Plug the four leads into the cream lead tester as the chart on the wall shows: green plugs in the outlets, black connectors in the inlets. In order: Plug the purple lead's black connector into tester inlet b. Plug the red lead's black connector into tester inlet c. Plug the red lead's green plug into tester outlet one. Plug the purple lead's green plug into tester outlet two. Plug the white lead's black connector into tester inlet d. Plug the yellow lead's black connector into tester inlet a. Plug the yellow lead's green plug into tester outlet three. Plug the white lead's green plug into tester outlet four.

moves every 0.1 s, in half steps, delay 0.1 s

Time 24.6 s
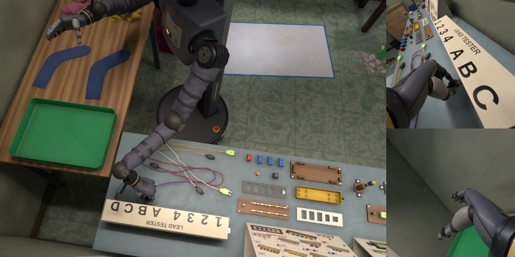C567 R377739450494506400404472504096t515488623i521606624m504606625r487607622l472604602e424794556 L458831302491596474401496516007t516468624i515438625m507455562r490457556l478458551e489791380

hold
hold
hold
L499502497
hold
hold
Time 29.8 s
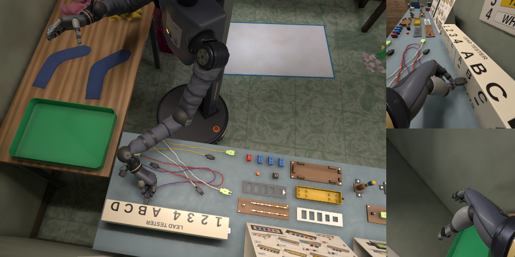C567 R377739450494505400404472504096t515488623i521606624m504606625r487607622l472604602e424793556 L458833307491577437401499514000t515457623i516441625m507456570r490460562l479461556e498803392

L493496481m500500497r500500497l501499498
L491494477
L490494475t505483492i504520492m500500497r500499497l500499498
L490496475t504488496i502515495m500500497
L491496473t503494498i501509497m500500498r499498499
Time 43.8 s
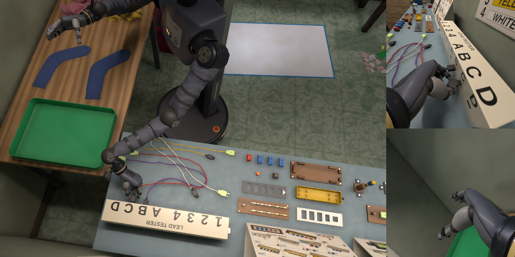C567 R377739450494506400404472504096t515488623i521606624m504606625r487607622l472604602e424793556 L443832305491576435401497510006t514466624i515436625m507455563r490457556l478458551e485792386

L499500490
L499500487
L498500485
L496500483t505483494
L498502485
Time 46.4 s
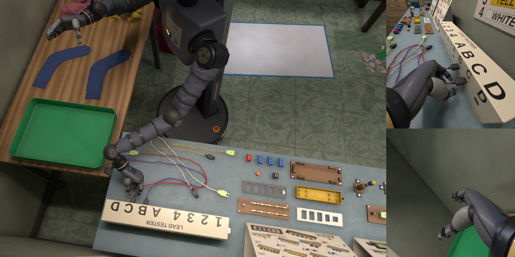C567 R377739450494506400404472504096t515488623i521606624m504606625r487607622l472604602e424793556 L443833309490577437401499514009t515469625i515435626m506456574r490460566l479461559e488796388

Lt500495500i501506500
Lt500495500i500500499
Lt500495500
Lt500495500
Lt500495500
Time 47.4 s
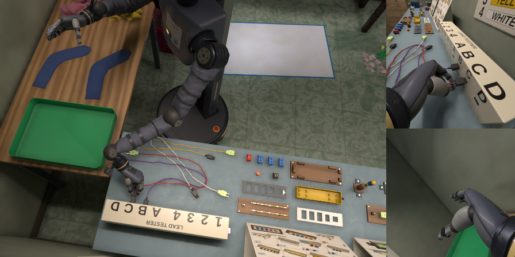C567 R377739450494506400404472504096t515488623i521606624m504606625r487607622l472604602e424793556 L443833309490577437401499514000t515458624i516442625m506456572r490460564l479461558e488796388

L499500494m500500497r500500497
L498498489m500500497r500500497l500500498
L497496486m500500497r500500497l500500498
L493496481
L491494477m500500497r500499497l500499498
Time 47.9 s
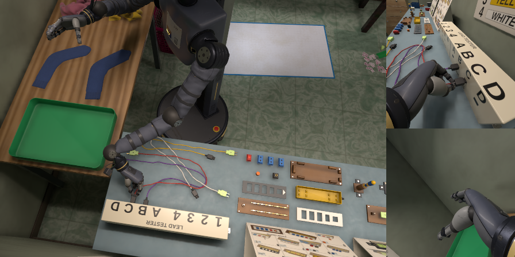C567 R377738450494505400404472505096t515488623i521606624m504606625r487607622l472604602e424793556 L443833308491577437401500514000t513458624i516442625m506456568r491460560l479460554e487795388

L491494473
L489494469m500500497l500499498
L487494468497502501500r499499499
L491494473
hold
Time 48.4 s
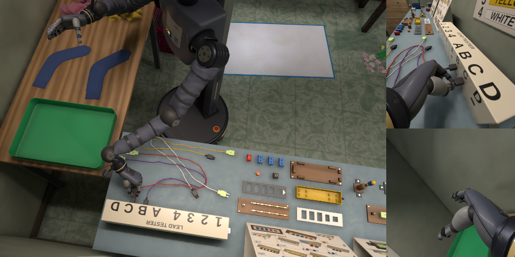C567 R377738451494505400404472505096t515488623i521606624m504606625r487607622l472604602e424793556 L442832307492578438401500513000t513457623i516441626m506456564r490459557l479459551e485792386

Lm500499499r500498499
hold
L494496475t504481491l500499500
L496496481t503490495i503515494m500500502r500501502l500500501
L498496489t502508500i500499498m500501504r500501504l501502506
L500496493t502520501i500488500m500503508r500504507l501502505
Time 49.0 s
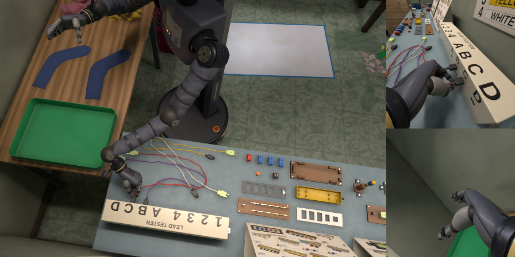C567 R377738450494505400404472505096t515488623i521606624m504606625r487607622l472604602e424793556 L442832307492578438401500513000t514457623i516441625m506455564r490457557l478458552e485792386

L500496496t501522501i499486500m500501508r500502507l501502506
Lt500516501i499486501r500501505l500501504
L501498503t500506500i500494500m500499503r500499503
L502482508i500499500m500500502r500500502
L503464514500502500500i500502500
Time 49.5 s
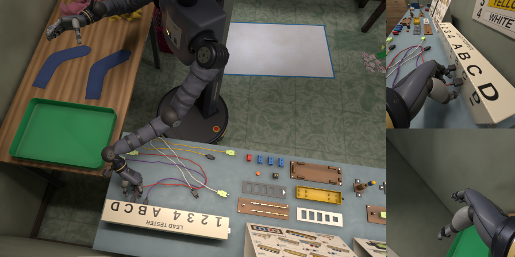C567 R377739449494506400404472504096t515488623i521606624m504606625r487607622l472604602e424793556 L442831307491577437401500514023t515479624i515425625m506456573r490460565l479461559e486793387

L504442531500510500500
L508432548500518500500i500502500e545534515
L509448553500528500500
L509474553500536500500
L508494550500538500500
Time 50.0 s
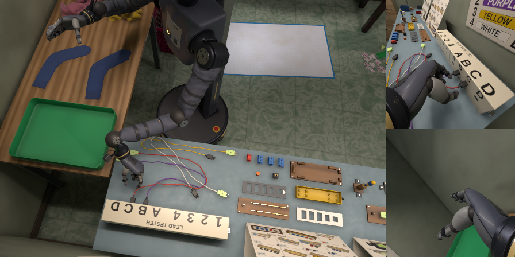C567 R377739450494505400404472504096t515488623i521606624m504606625r487607622l472604602e424793556 L444818317480577439405500530022t515479624i515427625m507457574r490460566l479461559e495800390

L506502546500538500500
L505504544500538500500
L506504546500538500500e568522512
L507502545500538500500e568516508
L507502545500538500500e568512508
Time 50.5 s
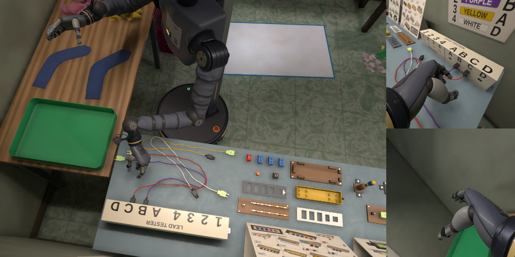C567 R377739450494506400404472504096t515488623i521606624m504606625r487607622l472604602e424793556 L445818330460577450421500562022t515479624i515428625m507457574r490460566l479461559e513809395

L505504544500538500500e567508507
L505504544500538500500e566506504
L504502545499538502500e567502503
L504502545499538502500e567496500
L505506544500538500500
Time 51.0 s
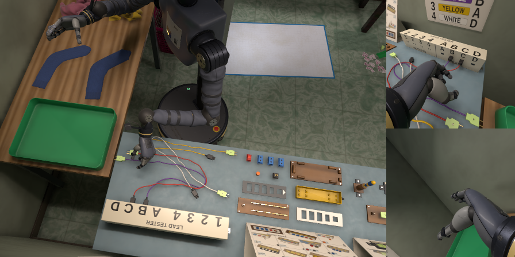C567 R377739450494506400404472504096t515488623i521606624m504606625r487607622l472604602e424794556 L445818343445577466448500585022t515479624i515428625m507457574r490460566l479461559e531811397

L505508544500538500500
L505508544502538501500
L505510544502538501500
L504514543500538500500e561476482
L504516543500538500500
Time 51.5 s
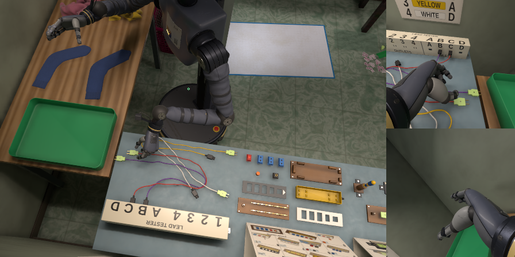C567 R377739450494506400404472504096t515488623i521606624m504606625r487607622l472604602e424793556 L447821356437577488481500598022t515479624i515428625m507457574r490460566l479461559e548808396

L503516540500536500500
L503514535500532500500
L502510527500524500500
L501508517502514501500
L502506508502506501500
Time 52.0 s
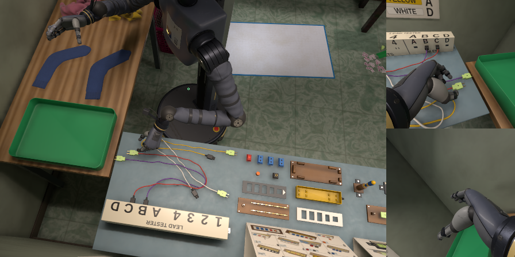C567 R377739450494506400404472504096t515488623i521606624m504606625r487607622l472604602e424793556 L447824366436577506509500600022t515479624i515428625m507457574r490460566l479461559e560801391

L502502501500502500500
hold
hold
hold
L494508494i500501500
L487518487500498500500t501494499i501507499m500500499r500500499
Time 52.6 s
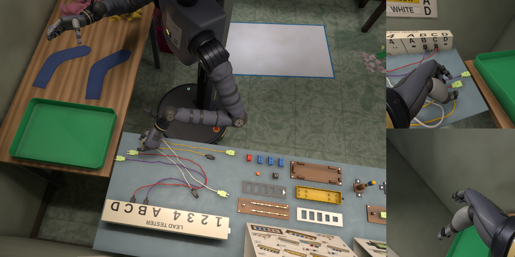C567 R377739450494506400404472504096t515488623i521606624m504606625r487607622l472604602e424793556 L447825366436576507510500599022t515479624i515428625m507457574r490460566l479461559e561800391

L480528483t500498500i500503500m500500501r499500500
L478538479498496499500t500496499i500505499m499500500e476510501
L481544481t500488498i501511497m500500498r500499498l500499498
L485548486t500499500i500502500m500499500r501500500l501500500
L491544492t501493499i501507499m500500499r500500499l501500499
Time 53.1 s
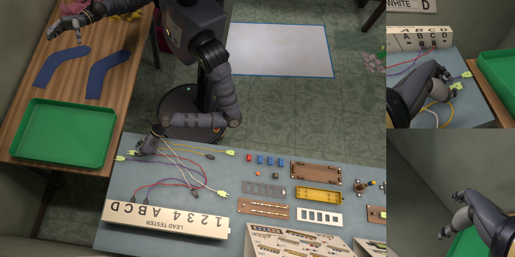C567 R377739450494506400404472504096t515488623i521606624m504606625r487607622l472604602e424793556 L442834361436577505508500600008t515470623i516438623m506457572r490460565l478461558e556803391

L498538496t500506502i499493502m500500502r500500501l500500501
L501526498500498500500l500500501
L500516500r500500501
L499506502
L500502500
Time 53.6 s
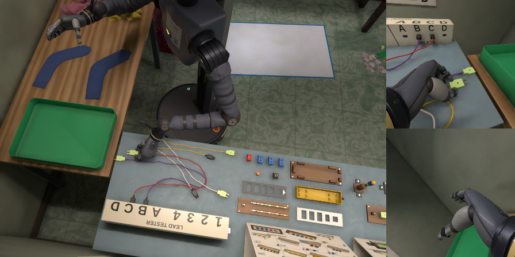C567 R377739450494506400404472504096t515488623i521606624m504606625r487607622l472604602e424793556 L441842361436577505507500600015t515474624i515432625m506457574r490460566l479461559e554805394

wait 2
Lt500494500i500505500
hold
Lt500494500i500505500
Lt500495500i500505500
Lt499495500i500505500
